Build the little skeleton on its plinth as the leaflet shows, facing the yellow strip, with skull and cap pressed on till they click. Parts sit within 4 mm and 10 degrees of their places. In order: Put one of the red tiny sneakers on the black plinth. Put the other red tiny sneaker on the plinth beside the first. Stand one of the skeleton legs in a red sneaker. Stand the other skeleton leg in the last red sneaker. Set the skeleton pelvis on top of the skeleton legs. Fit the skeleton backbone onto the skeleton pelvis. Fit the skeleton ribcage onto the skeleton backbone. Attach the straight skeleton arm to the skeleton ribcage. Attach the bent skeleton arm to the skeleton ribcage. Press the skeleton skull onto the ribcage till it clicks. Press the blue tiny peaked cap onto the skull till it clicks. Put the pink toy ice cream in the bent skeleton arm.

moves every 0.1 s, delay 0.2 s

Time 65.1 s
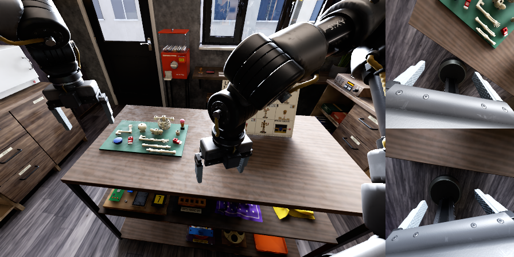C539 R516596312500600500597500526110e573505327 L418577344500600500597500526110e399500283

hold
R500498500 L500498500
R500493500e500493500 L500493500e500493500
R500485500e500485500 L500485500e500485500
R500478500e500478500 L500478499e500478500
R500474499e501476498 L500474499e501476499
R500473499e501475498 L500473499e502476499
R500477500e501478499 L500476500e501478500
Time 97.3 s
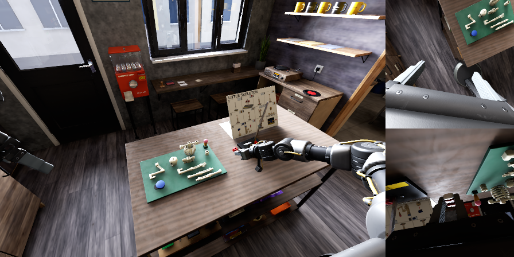C539 R567669401466571562412499452022e622586315 L398579309507596525596500474110e357507241

R541509525500502500500
R532507523
R521507519
R515507517
R508507513
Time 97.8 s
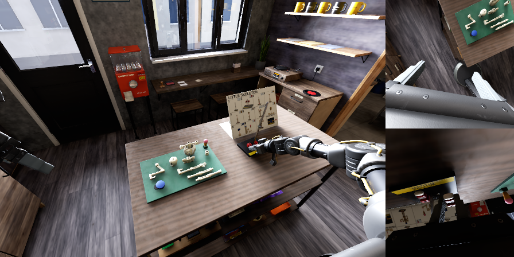C539 R589673414467571563411499455022e617590318 L398579309507596525596500474110e357507241

R503507509
R501506504
R500505501
hold
hold
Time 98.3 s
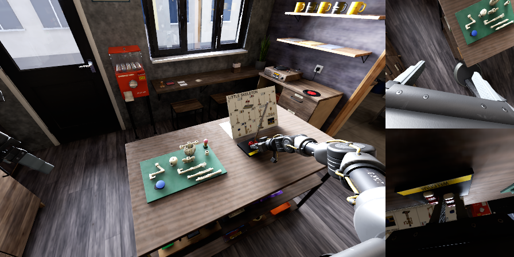C539 R593677419468571563411499455022e611593321 L398579309507596525596500474110e357507241

hold
R500500500
hold
R501501500
R502501501
R502502501
R501502500
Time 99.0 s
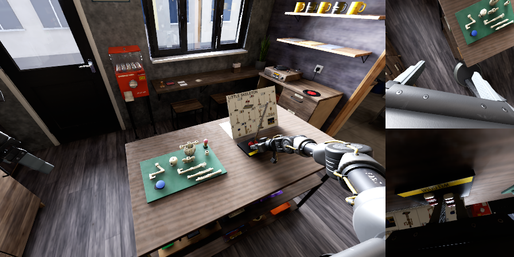C539 R593678419468571563411499455022e611594321 L398579309507596525596500474110e357507241

R500503500
R500503500
hold
R500502499
R500503499
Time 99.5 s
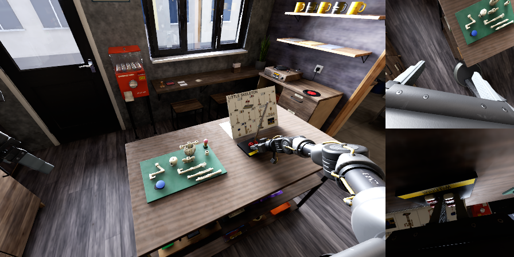C539 R593679419468571563411499455022e610595322 L398579309507596525596500474110e357507241

R500504499
R500503500
R500502500
R500501500
R500501500500500500500
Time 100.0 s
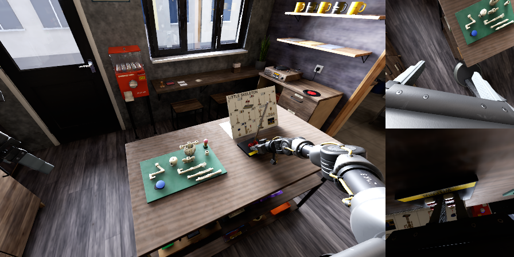C539 R593680419468571563411499455022e609596322 L398579309507596525596500474110e357507241

hold
hold
R500501500500500500510
R501500498500500500508
R504492492
R506481484499499499500
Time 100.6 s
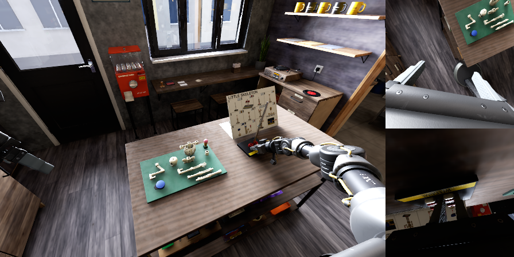C539 R593681419468571563411499455028e609596322 L398579309507596525596500474110e357507241

R495474473498492495500
R480474465496484491500
R468480465494477488500
R462484469493474487489
R459489474493472488500
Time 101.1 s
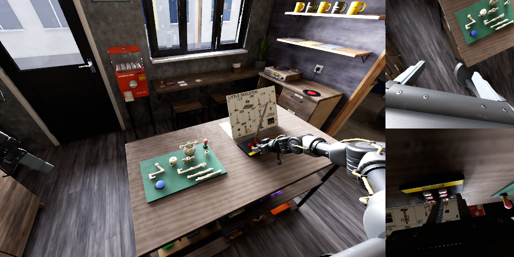C539 R587670406465577553421506439030e622583316 L398579309507596526596500474110e356507242

R461491477493472490500
R461493477493471492500
R462493477494470494500
R461494478495470495500
R461495479495470497500
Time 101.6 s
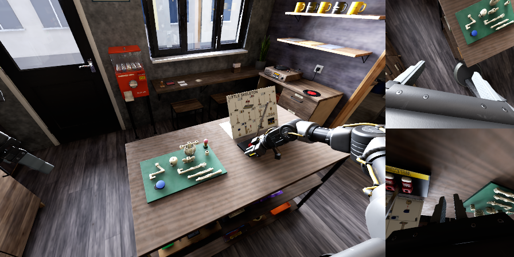C539 R570666394460587528456509411019e616575323 L398579309507596525596500474110e357507241

R460496479495470499500
R459498479495470500500e466491522
R456500478495470502500
R454502477496471504500
R455508478497477504500
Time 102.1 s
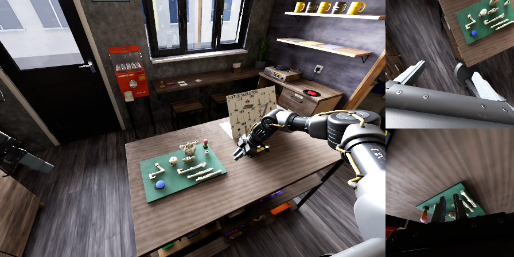C539 R549664383456590499508502400019e601570334 L398579309507596525596500474110e357507241

R459513481498483503500
R472515487498491502500
R485513493
R495508497
hold
